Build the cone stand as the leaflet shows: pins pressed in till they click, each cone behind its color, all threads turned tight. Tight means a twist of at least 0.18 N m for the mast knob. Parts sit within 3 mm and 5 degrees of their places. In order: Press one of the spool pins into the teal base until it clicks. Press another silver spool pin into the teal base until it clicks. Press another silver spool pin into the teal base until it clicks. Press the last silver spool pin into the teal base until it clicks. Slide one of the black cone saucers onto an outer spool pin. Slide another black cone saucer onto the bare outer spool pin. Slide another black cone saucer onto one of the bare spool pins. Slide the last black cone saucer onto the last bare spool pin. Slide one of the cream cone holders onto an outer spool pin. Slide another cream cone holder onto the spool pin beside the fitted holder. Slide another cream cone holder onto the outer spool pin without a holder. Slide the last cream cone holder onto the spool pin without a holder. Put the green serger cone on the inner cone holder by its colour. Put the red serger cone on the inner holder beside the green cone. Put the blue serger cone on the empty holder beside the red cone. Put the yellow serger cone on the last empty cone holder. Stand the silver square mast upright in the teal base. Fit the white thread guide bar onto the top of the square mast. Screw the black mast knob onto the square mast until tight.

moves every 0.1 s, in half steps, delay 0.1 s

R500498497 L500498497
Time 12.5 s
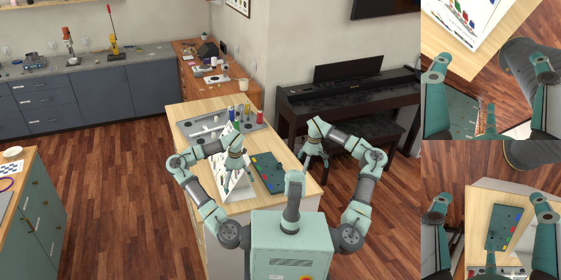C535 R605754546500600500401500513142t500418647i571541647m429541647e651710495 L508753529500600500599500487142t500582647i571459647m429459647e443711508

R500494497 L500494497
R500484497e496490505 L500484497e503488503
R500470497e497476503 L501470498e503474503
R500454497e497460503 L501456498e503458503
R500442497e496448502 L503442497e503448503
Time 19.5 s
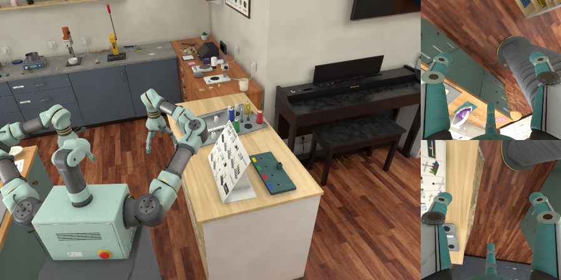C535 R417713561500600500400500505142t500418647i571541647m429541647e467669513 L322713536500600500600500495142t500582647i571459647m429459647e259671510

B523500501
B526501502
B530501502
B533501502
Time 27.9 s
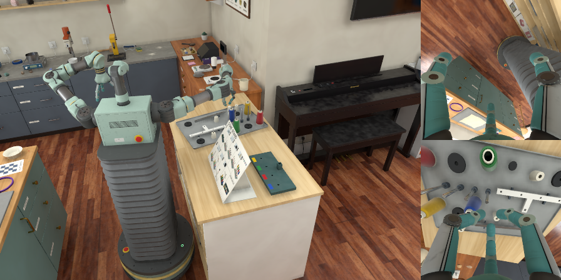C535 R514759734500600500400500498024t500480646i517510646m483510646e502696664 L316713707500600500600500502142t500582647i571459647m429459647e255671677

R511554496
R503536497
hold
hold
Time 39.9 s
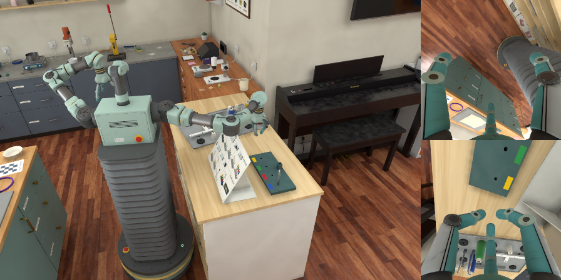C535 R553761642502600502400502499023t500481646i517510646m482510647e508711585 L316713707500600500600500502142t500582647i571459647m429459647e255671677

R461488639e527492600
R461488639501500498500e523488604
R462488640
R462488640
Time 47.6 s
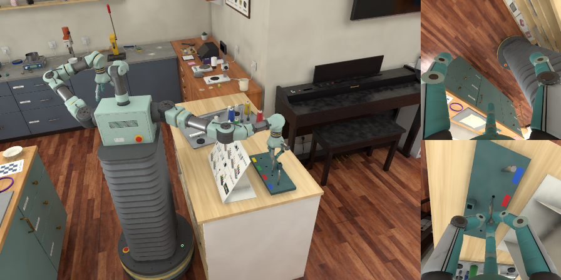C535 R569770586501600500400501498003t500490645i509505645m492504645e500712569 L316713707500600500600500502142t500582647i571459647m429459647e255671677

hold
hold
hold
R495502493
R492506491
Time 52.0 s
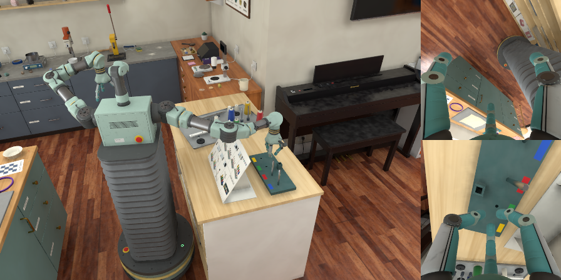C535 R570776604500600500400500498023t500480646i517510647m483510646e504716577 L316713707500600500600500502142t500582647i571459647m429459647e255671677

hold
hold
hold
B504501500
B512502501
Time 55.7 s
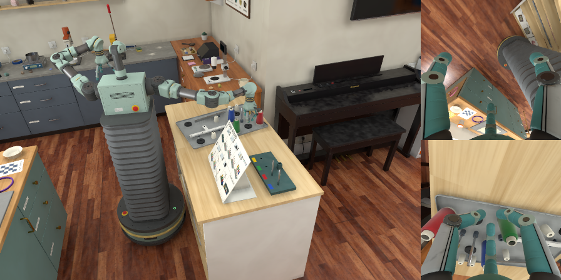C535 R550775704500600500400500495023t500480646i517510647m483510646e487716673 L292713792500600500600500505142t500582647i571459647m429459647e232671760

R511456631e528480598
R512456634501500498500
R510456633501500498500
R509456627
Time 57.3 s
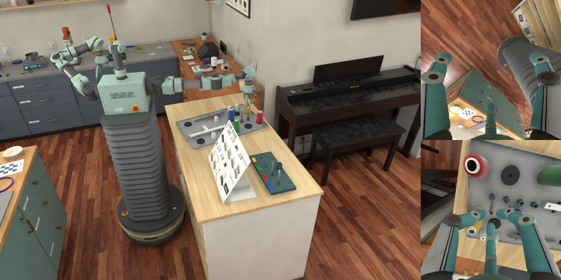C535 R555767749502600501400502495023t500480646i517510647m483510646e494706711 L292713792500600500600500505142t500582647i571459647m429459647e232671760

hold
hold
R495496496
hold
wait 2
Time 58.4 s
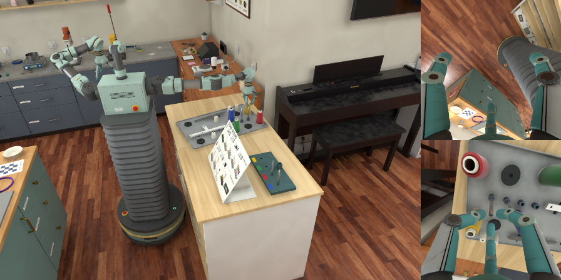C535 R555770749502600501400502495023t500480646i517510647m483510646e494706711 L292713792500600500600500505142t500582647i571459647m429459647e232671760

R497532497t500504500i495497500m504498500
R497520497t500504500i495497500m504498500
R497508497501500498500t500504500i495497500m504498500
Rt500504500i495497500m504497500
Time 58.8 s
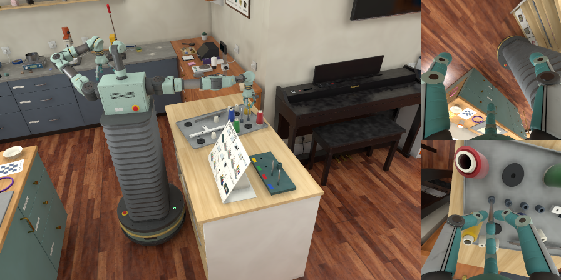C535 R555777749502600501400502495011t500486646i511507647m488507647e494707712 L292713792500600500600500505142t500582647i571459647m429459647e232671760

Rt500504501i495497500m505497500
Rt500503498i494497497m505497497
Rt500512493i483490488m516491489
R497496497t500520486i474485478m526485479
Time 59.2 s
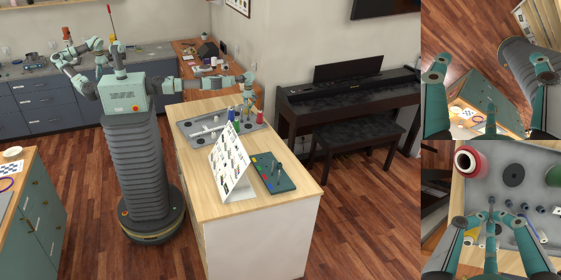C535 R555777749503600501400503495006t500488647i509505648m490506648e494707712 L292713792500600500600500505142t500582647i571459647m429459647e232671760

R497478497t500523486i472484476m528484477
R497456497t500522486
R495432493
R496420486
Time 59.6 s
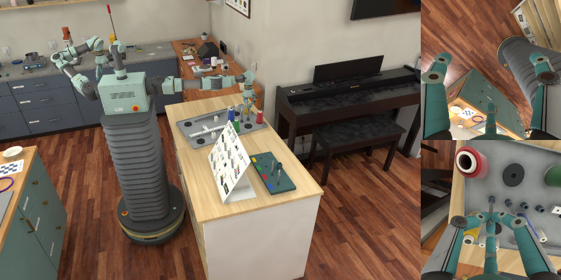C535 R555773749503600501400503494003t500490645i507504646m491505646e494707710 L292713792500600500600500505142t500582647i571459647m429459647e232671760

R493428471e500502474
R491448454e498510455
R489474429e499520435
R487496406
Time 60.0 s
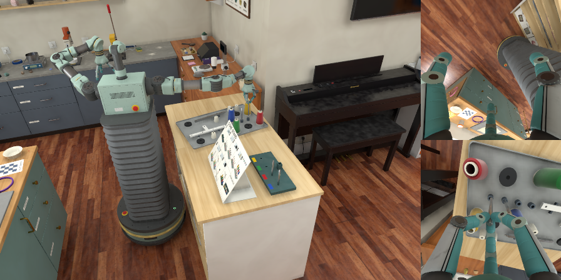C535 R554764746503600501400503494003t500490645i507504646m491505646e494707706 L292713792500600500600500505142t500582647i571459647m429459647e232671760

R485510392
R485518389
R485516405
R487512427
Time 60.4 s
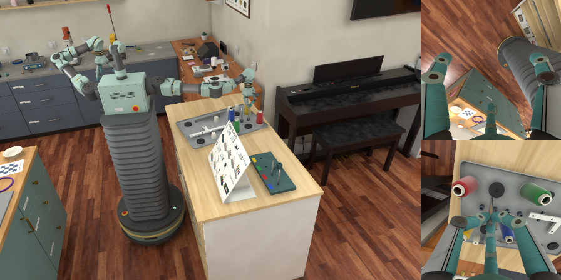C535 R553765731503600501400503494003t500490645i507504646m491505646e492711691 L292713792500600500600500505142t500582647i571459647m429459647e232671760

R490506455
hold
Ri474485478m528484477
hold
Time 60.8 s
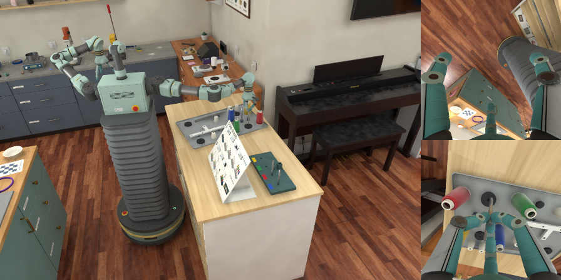C535 R551767722503600501400503494003t500490645i507504646m491505646e490712683 L292713792500600500600500505142t500582647i571459647m429459647e232671760

hold
L498498496
hold
B494499502
B483498506
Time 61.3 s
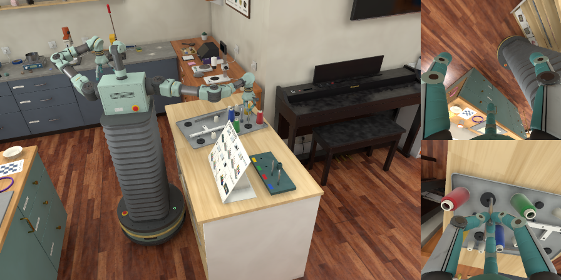C535 R551767721503600501400503494003t500490645i507504646m491505646e490712682 L292713792500600500600500505142t500582647i571459647m429459647e232671760

B470496511
B459495515
B450494518
B443493520
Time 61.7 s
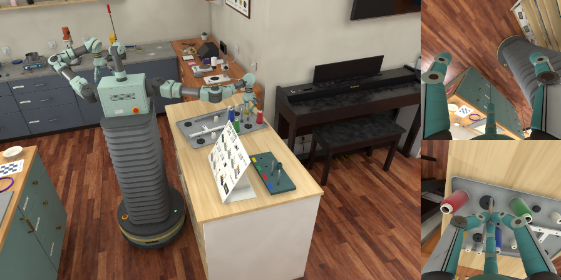C535 R552767717503600501400503491003t500490645i507504646m491505646e493712675 L291713780500600499600500508142t500582647i571459647m429459647e232671745

B438492521
B436491522
B437491523
B440492522
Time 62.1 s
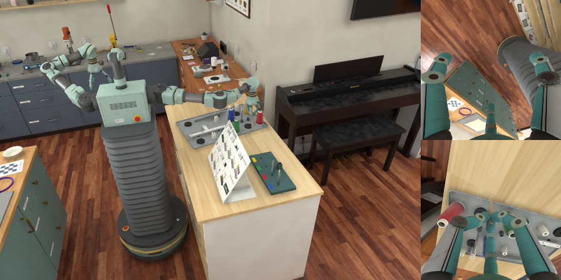C535 R556767702502600501401503485003t500490645i507504646m491505646e499712658 L292713749500600500599500515142t500582647i571459647m429459647e235671712

B446493519
B454494516
B463495513
B474497509
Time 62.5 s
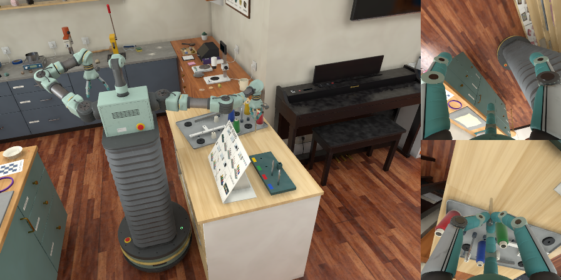C535 R560767691502600502402503479003t500490645i507504646m491505646e505712644 L293712721500600500598500520142t500582647i571459647m429459647e238672682

B487499505
hold
hold
hold
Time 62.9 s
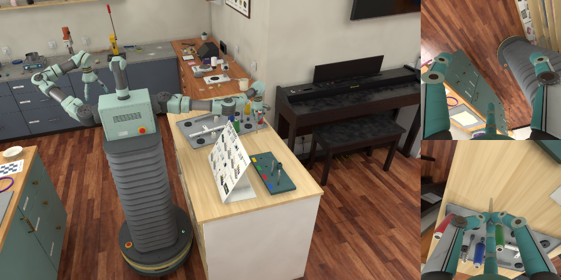C535 R561767687502600502403503478003t500490645i507504646m491505646e507712640 L294712713500600500598500522142t500582647i571459647m429459647e240672673

hold
hold
hold
hold
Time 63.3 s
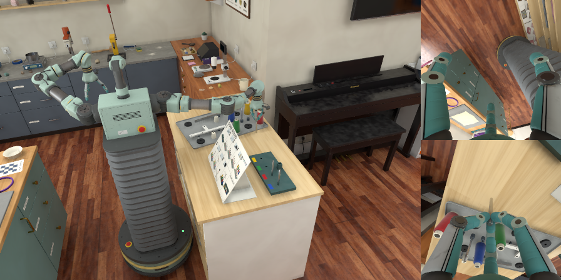C535 R560767689502600501403503478003t500490645i507504646m491505646e507712640 L294713715500600500598500522142t500582647i571459647m429459647e240671673

hold
hold
hold
Rt499521486m527483476
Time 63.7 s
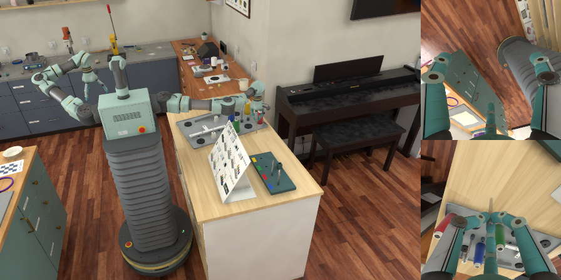C535 R561767688502600501403503478003t500490645i507504646m491505646e507712640 L294713714500600500598500522142t500582647i571459647m429459647e240672673

hold
hold
R499494476
R500492453
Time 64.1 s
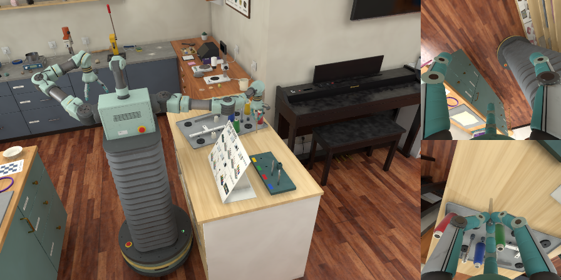C535 R561767688502600501403503478003t500490645i507504646m491505646e507712640 L294713714500600500598500522142t500582647i571459647m429459647e240671673

R501490420
R502488393
R503486373499500502500e480494414
R504486363e479496415 L498498496
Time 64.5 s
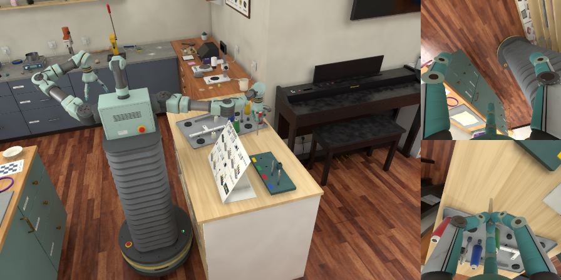C535 R561766679502600501403503478003t500490645i507504646m491505646e506711631 L294713715500600500598500522142t500582647i571459647m429459647e240671673

R504484360e476496418
R504484360
R504484360499500502500
R504486360
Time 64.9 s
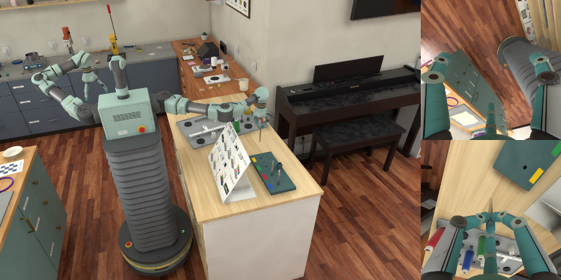C535 R562764657502600501403502478003t500490645i507504646m491505646e502710617 L294713714500600500598500522142t500582647i571459647m429459647e240671673

R505486359
R505486359499500502500e475482446
R503486358e474484450
R504486360e477486458
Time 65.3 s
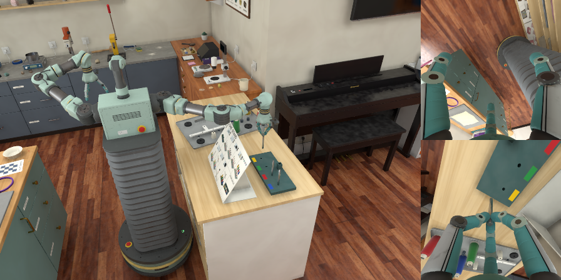C535 R563762632501600500403501478003t500490645i507504646m491505646e497707605 L294713714500600500598500522142t500582647i571459647m429459647e240672673

R504488369e483486468
R503496383
R503516409
R499534435
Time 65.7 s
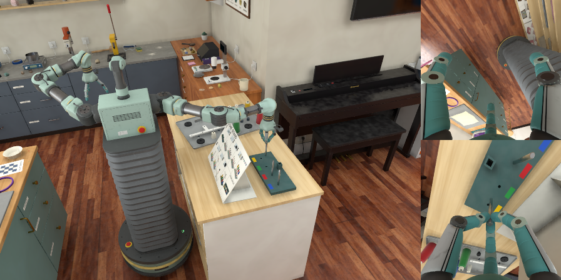C535 R564761614500600500403500478003t500490645i507504646m491505646e494705601 L294713714500600500598500522142t500582647i571459647m429459647e240672673

R499548460499500502500
R499550479
R499536492
hold
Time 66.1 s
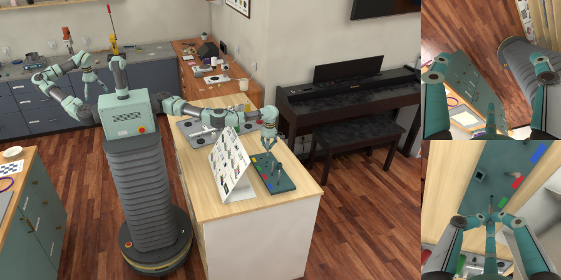C535 R564768606500600500403500478003t500490645i507504646m491505646e494708600 L294713714500600500598500522142t500582647i571459647m429459647e240672673

hold
hold
hold
R498498499
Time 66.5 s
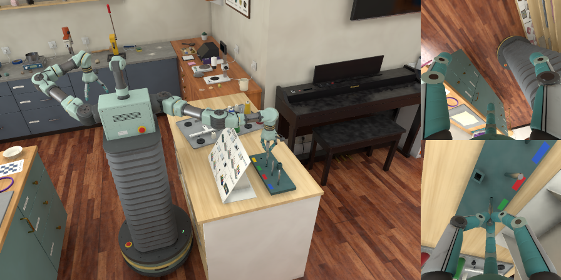C535 R564770605500600499403500478003t500490645i507504646m491505646e494710600 L294713714500600500598500522142t500582647i571459647m429459647e240672673

hold
hold
R500498500
hold
hold
R498498499
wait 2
R495504496
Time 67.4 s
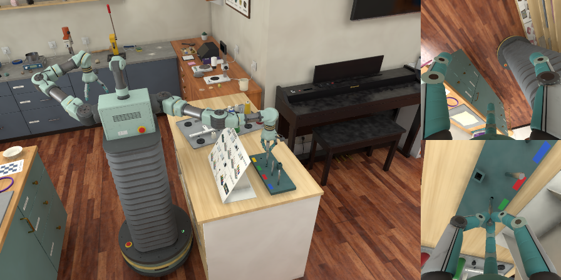C535 R564771606500600499403500478003t500490645i507504646m491505646e494710601 L294713714500600500598500522142t500582647i571459647m429459647e240672673

R494508495
R495508493
hold
hold
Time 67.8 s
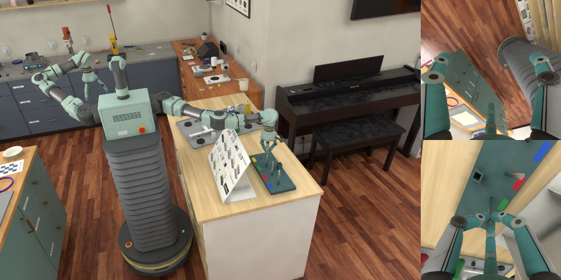C535 R563772606500600499403500478003t500490645i507504646m491505646e494711600 L294713714500600500598500522142t500582647i571459647m429459647e240672673

hold
R498498499
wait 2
R497504497
R497510497
R497514495
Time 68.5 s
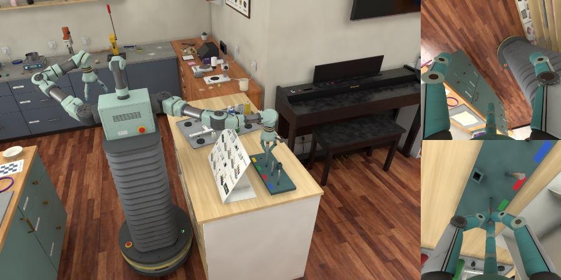C535 R563773606500600499403500478003t500490645i507504646m491505646e494711600 L294713714500600500598500522142t500582647i571459647m429459647e240672673

R497516495t499521487i474486479m528484477
R495520493t499521487
R495524496t499521486
R495528496t499521487m527483477
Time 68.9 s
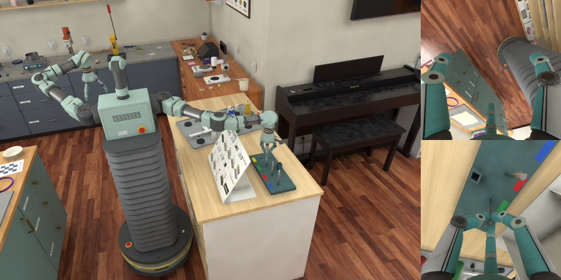C535 R563775605500600499403500477003t500490645i507504646m491505646e493713600 L294713714500600500598500522142t500582647i571459647m429459647e240672673

R497530497t499521487
R497528497t499521487
Ri473484477m528484478
hold
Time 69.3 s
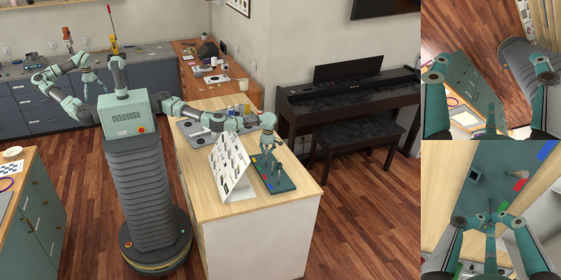C535 R562777605500600500403500477003t500490645i507504646m491505645e493715600 L293713714500600500598500522142t500582647i571459647m429459647e240672673

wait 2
R504510495t500511494i485491490m515491490
R507500495t500500499i499500500m500499500
R505498497t500499500i501501500m499500500
Rt500498500i502501500m498501500
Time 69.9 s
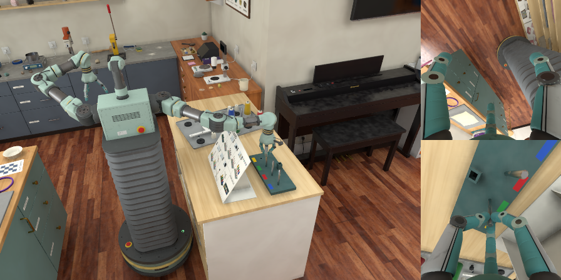C535 R562777605500600500403500477005t500489645i507504646m490505646e493714600 L293713714500600500598500522142t500582647i571459647m429459647e240672673

Rt500497500i503501500m498502500
R498494499t500493501i508504500m495503500
R497474497i508504500m495503500
R497452500501500498500e499480494
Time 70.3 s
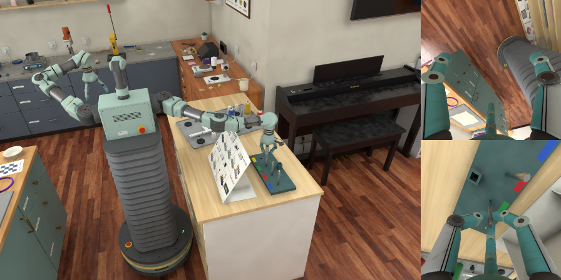C535 R563777605500600500403499478013t500485645i511506646m487508646e493714600 L294713714500600500598500522142t500582647i571459647m429459647e240672673

R495436512
R494432529i501501501
R489444558
R484460585t500499500
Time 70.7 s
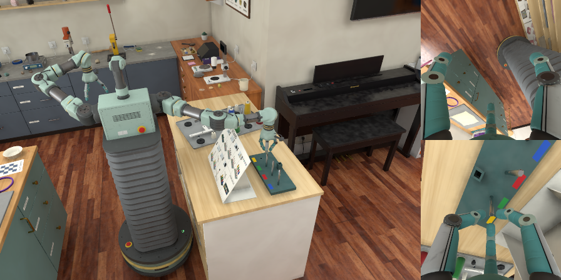C535 R563769607500600500403500478023t500481646i517510646m483510646e493710599 L294713714500600500598500522142t500582647i571459647m429459647e240671673

R480474613
R478482627e511506522
R476484636501500498500e519512531
R476486639
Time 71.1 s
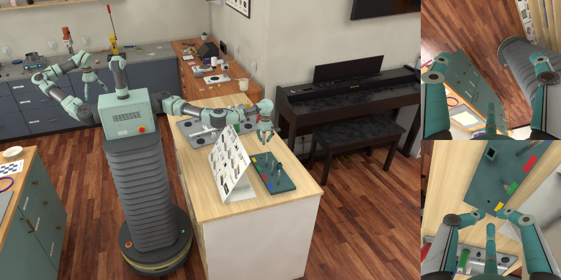C535 R560764623500600500403500478024t500480646i518510647m483510646e494708600 L294713714500600500598500522142t500582647i571459647m429459647e240671673

R475488637
R476488639503500500500
R475488637e532508565
R476488639e531510572
